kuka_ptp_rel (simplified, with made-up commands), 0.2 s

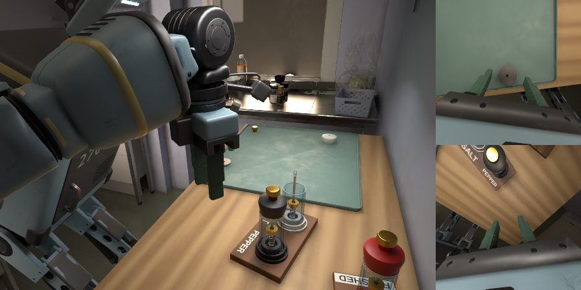R joints 136 51 -82 107 -74 106 -162, 472 -254 1040, 0 0 -100, 65 -76 0, 39. L joints 112 61 -85 141 -107 82 50, 395 206 871, 25 -13 -96, -49 -87 0, 67. Torso joints 357. Base. Camera 579 -619 1272, -22 89 -41, 98 21 -5

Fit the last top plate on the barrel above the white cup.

L: PTP_REL {A1 -2.20, A2 -0.07, A3 -1.16, A4 -0.27, A5 -3.08, A6 -1.17, A7 0.09}
